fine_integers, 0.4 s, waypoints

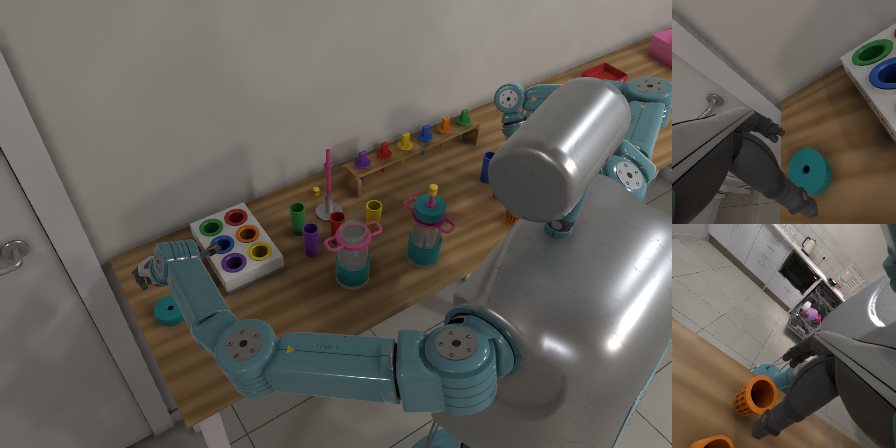R 268 -432 977, 0 0 -100, -92 38 0, 92, tips 15 -6 124, 21 100 125, 4 100 125. L 692 335 934, 0 0 -100, -99 -13 0, 96, tips 15 9 124, 21 -103 125, 4 -103 126. Base. Camera -84 649 1917, 47 -52 -72, -75 -67 -1
26803,-43181,97728,17457,-26103,-55,9160,1459,-643,12441,2138,10031,12506,376,10004,12536,69161,33502,93446,23638,-20681,58,9600,1505,922,12374,2130,-10319,12498,409,-10287,12556,0,0,0

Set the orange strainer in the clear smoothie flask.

26902,-43265,95367,18063,-25733,-38,8140,1559,-143,12441,2138,9431,12505,376,9504,12536,69173,33411,93473,23504,-20725,76,9600,1514,836,12453,2123,-10342,12554,416,-10380,12544,3,-7,0
